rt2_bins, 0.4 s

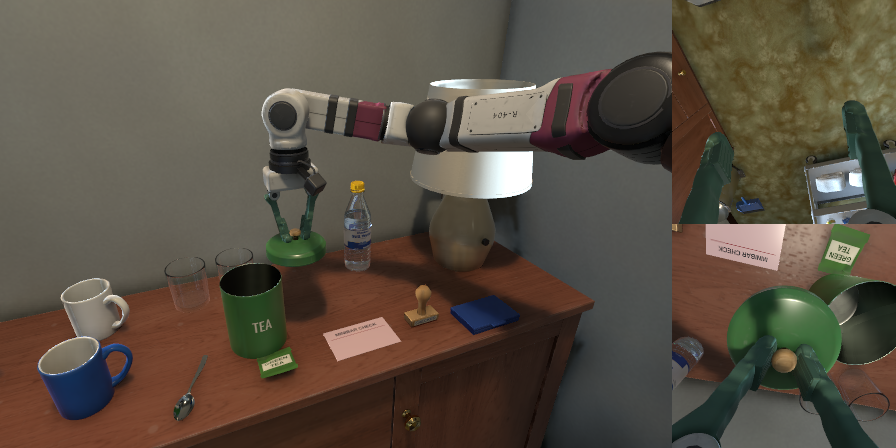R 388 -552 197, 0 0 -100, 100 -5 0, 16. L 563 212 142, 0 0 -100, 0 100 0, 100. Camera 542 59 506, -32 -84 -43, -93 37 -2

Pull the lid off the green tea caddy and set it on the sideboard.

0 100 122 78 128 128 128 255 128 128 128 128 128 128 0
